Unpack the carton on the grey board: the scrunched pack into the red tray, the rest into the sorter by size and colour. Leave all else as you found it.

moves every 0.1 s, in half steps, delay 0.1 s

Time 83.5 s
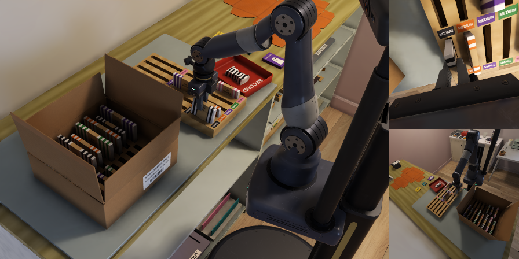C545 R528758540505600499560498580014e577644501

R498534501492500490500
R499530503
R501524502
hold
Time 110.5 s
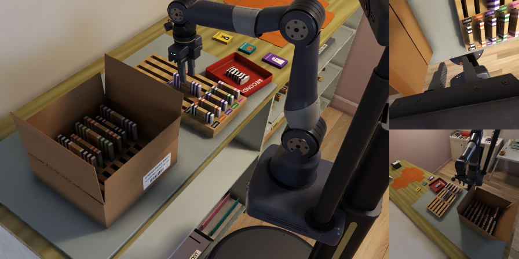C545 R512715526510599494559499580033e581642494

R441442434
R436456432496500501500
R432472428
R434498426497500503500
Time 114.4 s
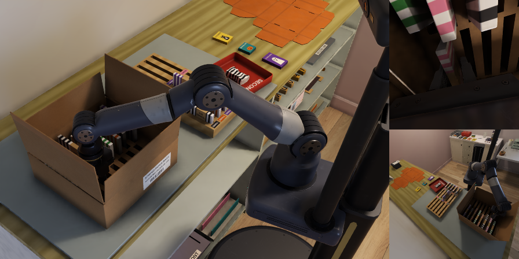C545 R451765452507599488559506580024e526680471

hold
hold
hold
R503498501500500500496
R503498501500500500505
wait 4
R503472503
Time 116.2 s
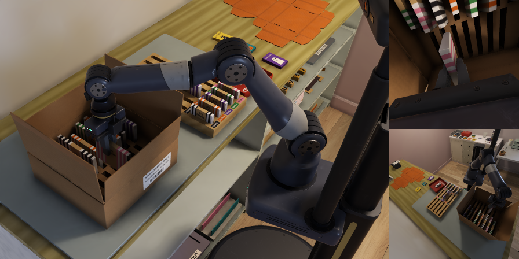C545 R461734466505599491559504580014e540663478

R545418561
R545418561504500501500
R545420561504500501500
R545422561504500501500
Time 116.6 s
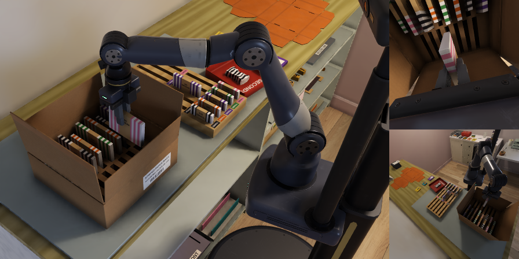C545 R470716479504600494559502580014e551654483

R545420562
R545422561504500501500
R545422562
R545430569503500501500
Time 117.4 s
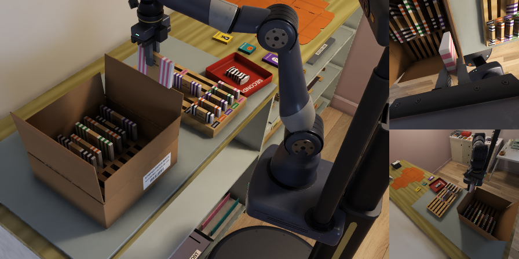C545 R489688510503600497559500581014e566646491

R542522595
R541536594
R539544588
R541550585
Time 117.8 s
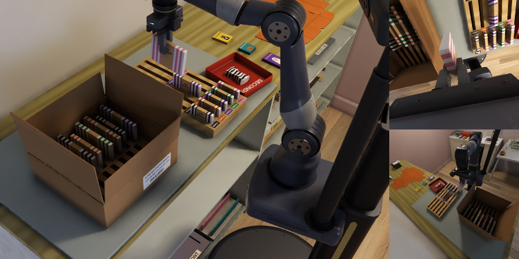C545 R497694531503600497559500581014e571645497

R543552585
R541552585
R541554585
R539552582
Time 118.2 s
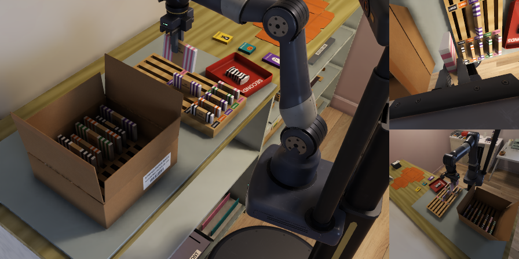C545 R506706550503600497559500581014e573646502

R539552582
R540552583
R540552583503500501500
R542554583
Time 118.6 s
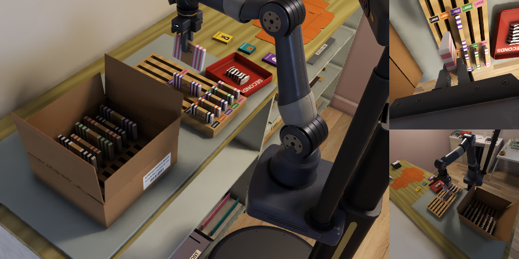C545 R514718568503600497559500581014e572648510

R542554583
R539556582
R537562576
R529574558
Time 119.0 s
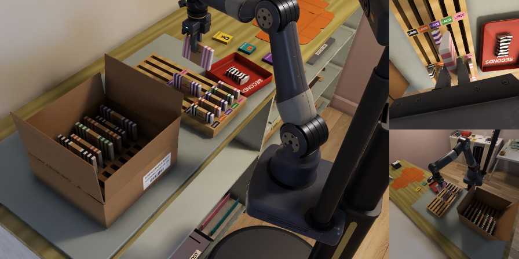C545 R522730586503600498559500581014e571652521

R519584536
R512578517
R508558506501500502500
R502528499
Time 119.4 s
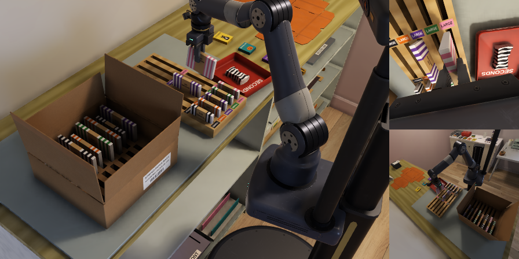C545 R526747593503600498559500581014e569658529

R501508497
hold
hold
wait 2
R499498498
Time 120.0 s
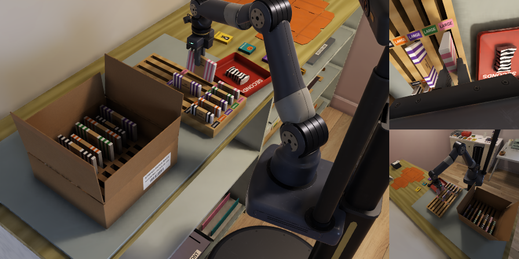C545 R526750593502600498559500581014e569659530

R499498496
hold
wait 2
R503506501
R503516503502502499500
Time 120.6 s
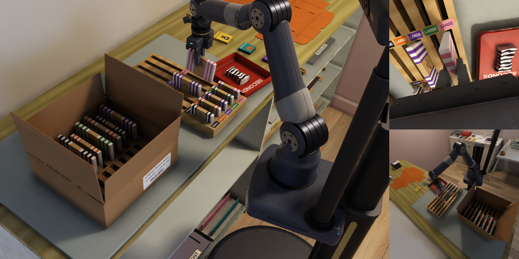C545 R526750593502600498559500581014e569659530

R505520502
R504516499500500500500
R505514496
R507512495499500498500
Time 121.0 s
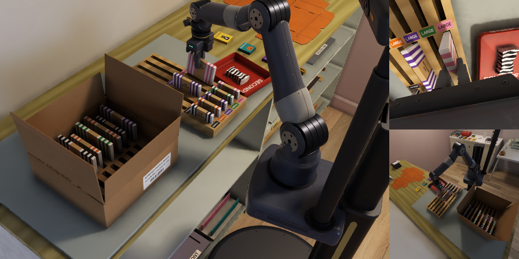C545 R526753594502600499560500580014e568660531

R503514497495500493500
R500520500492500488500
R500530500492500488500
R500534500494500494500
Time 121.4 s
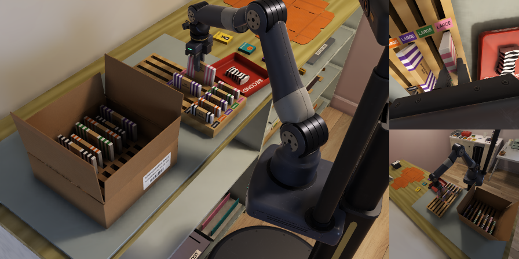C545 R526757594507600496560499580014e566662533

R502530499497500497500
R502522499
R501512497
hold
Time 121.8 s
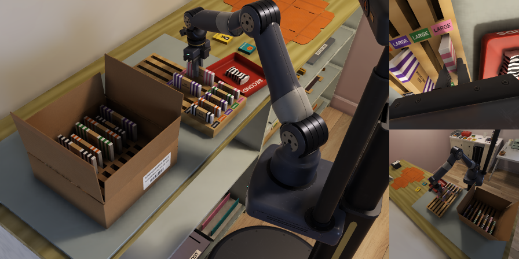C545 R526763594510599493560500580014e563666537

hold
hold
R502498499500500500511
hold
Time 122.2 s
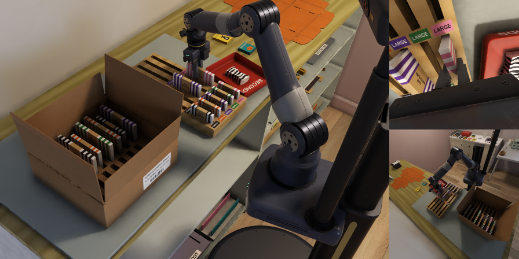C545 R526764594510599493560499580014e563667537

hold
hold
R501486497
R501462497
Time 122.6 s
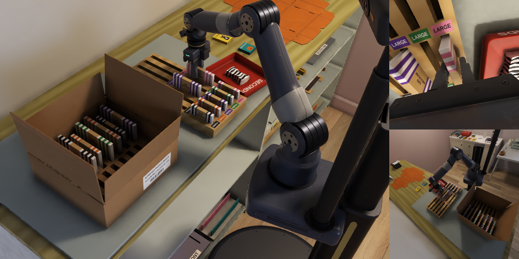C545 R526764594510599493560500580025e563667537

R498436494
R492416488
R477414472501500502496
R461428450501500504500
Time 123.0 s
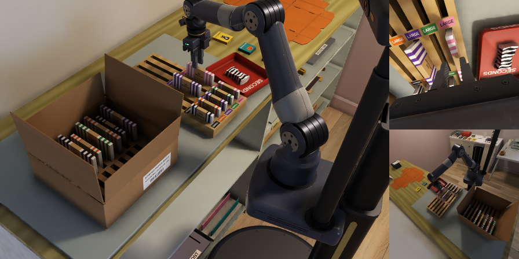C545 R524749592509599494560499580025e565662533

R447438434503500503500
R443444429503500503500
R443444429504500505500
R443444429502500506500
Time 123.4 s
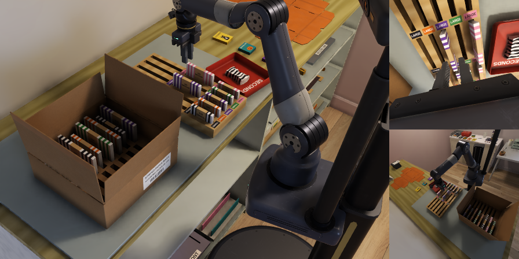C545 R513736578507600496560499580021e565656523

R443444429502500506500
R444446433504500505500
R444446431504500505500
R444446431502500506500
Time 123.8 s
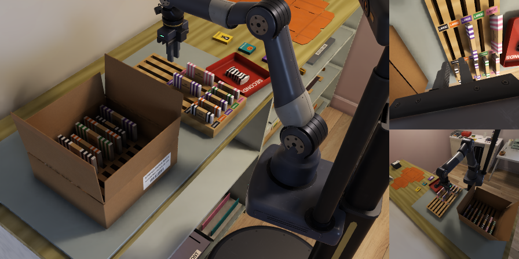C545 R500724563503600499560499580021e564652513

R443446429502500506500
R444446431502500506500
R444446431504500505500
R444448431504500505500
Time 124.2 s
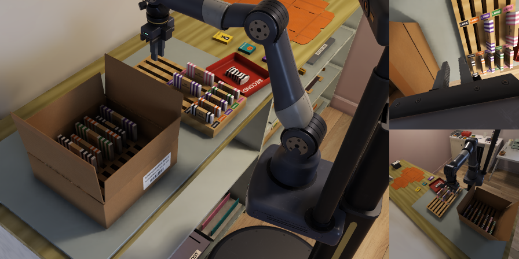C545 R488712548499600501560499580021e562651506

R441452428504500505500
R441460428505500507500
R437472425505500509500
R435490425506500511500
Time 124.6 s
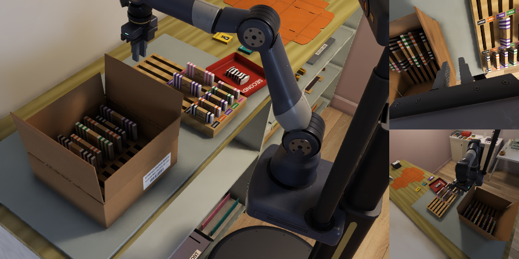C545 R474702531495600505560499580021e557652500

R437518431507498513500
R446548438508498512500
R457572451508500512500
R468586465506500511500
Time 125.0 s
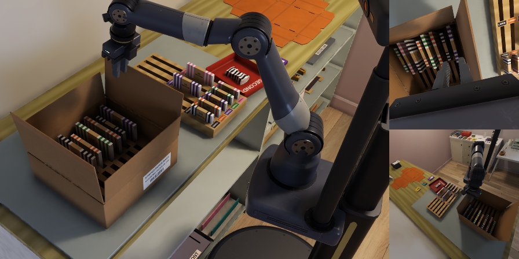C545 R461709517487599511559499580021e552654494

R475596473506500511500
R481600477505500509500
R488596485504500505500
R492600490501500504500
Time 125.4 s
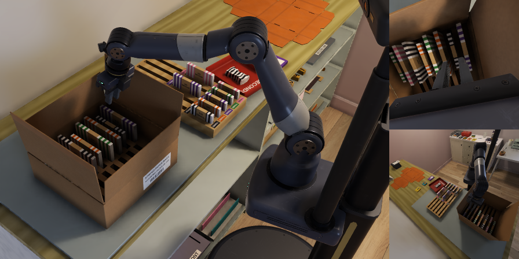C545 R455730511481597515560499580021e549656491

R499590496
R502566499
R502540499
R503516501
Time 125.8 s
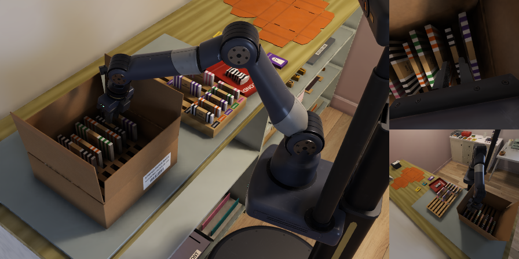C545 R454748510480597516560499580021e544659491

hold
hold
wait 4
R503498503
hold
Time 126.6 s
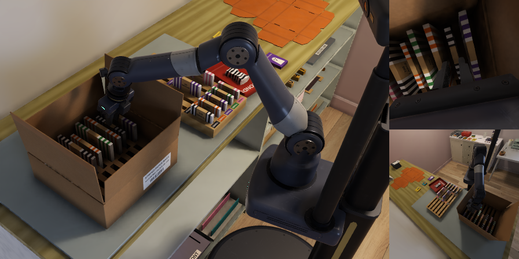C545 R455749510480597516560500580021e544660491

hold
hold
R504516501
R504534501
R503550503
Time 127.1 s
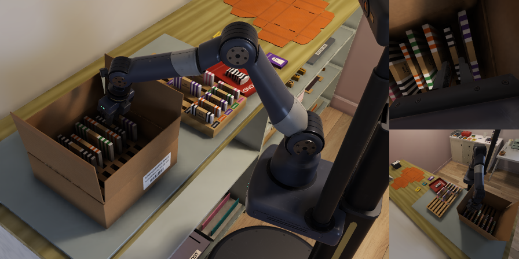C545 R455750510480597516560500580021e543660491

R503556503501500502500
R503550503
R503536503
R503518503
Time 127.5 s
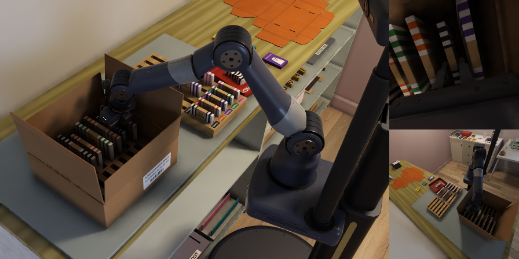C545 R455762510479597516560500580021e540663491

R503504501
hold
R502496499500500500489
hold
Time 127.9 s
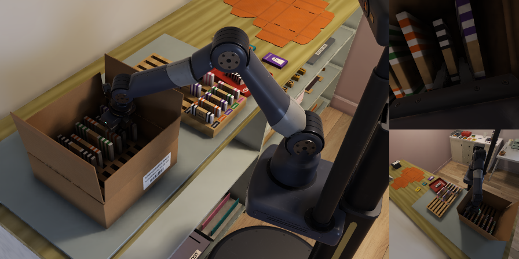C545 R455764511479597516560500580021e539664492

R503498501
hold
hold
R503498501500500500496
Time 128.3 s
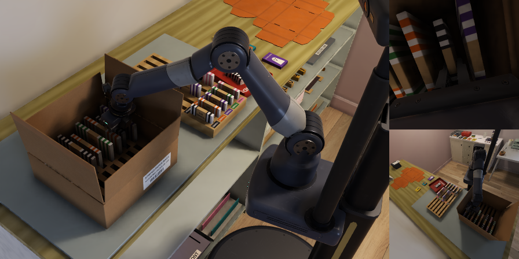C545 R455764511479597516560499580014e539664492

R503498501500500500505
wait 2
R502474499
R502446499
R502418499
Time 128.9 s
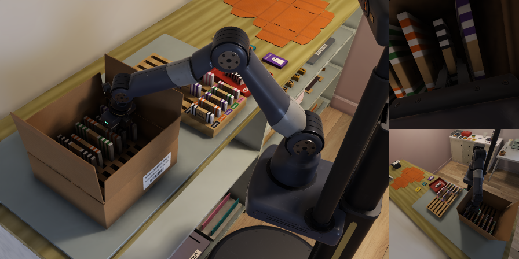C545 R455763511480597516560499580014e539664492

R503400501
R503392501
R504394501
R506394504
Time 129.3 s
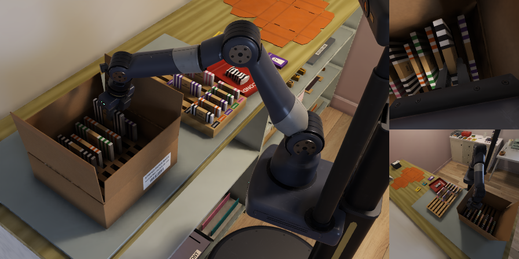C545 R455742511479597516560500580014e546658491

R510394511
R517396517
R522398520
R523400522
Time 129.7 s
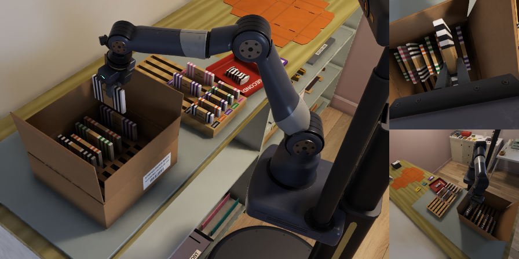C545 R457719513479597516560500580014e552654491

R524400526
R533402533
R542414540
R555442555
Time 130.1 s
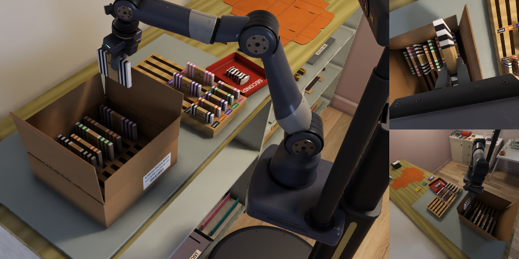C545 R462698518479597516560500580014e556651492

R568472565
R569514565
R565546558503500501500
R560568551503500503500
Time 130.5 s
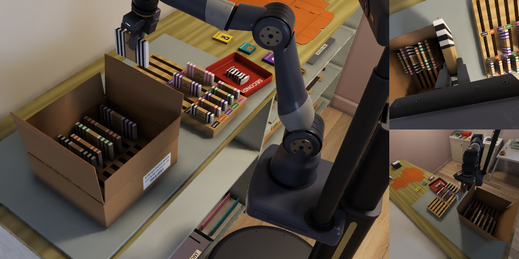C545 R475692531479597516560500580014e566647495

R556578544503500503500
R550584540503500503500
R547586536503500503500
R544584533503500503500
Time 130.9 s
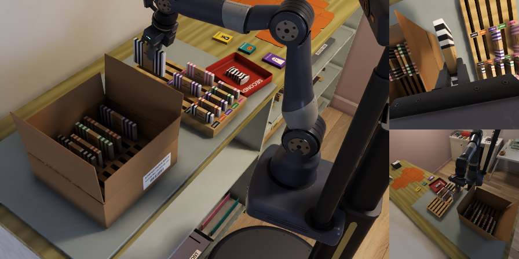C545 R487709541477596518560499580014e576643495

R545586533503500503500
R546588535501500504500
R546586535501500504500
R544588535503500503500
